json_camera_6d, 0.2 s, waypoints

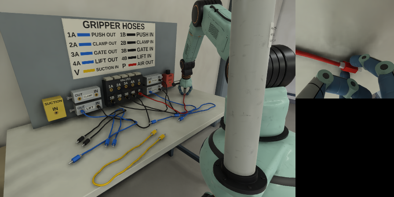R 271 -31 1140, 9 75 66, 23 -66 71, 28, tips 0 28 103, 16 9 147, -17 10 147. Base. Camera 413, -1 -93 -37
{"arm": {"position": [0.271, -0.031, 1.140], "rotation": [-0.969, -0.086, 0.231, 0.230, -0.660, 0.715], "gripper": 0.028, "thumb": [0.000, 0.028, 0.103], "index": [0.016, 0.009, 0.147], "middle": [-0.017, 0.010, 0.147]}, "base": [0.000, 0.000, 0.000]}

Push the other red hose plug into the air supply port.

{"arm": {"position": [0.271, -0.031, 1.140], "rotation": [-0.969, -0.087, 0.231, 0.230, -0.660, 0.715], "gripper": 0.008, "thumb": [0.000, 0.028, 0.103], "index": [0.003, 0.002, 0.139], "middle": [-0.007, 0.004, 0.143]}, "base": [0.000, 0.000, 0.000]}
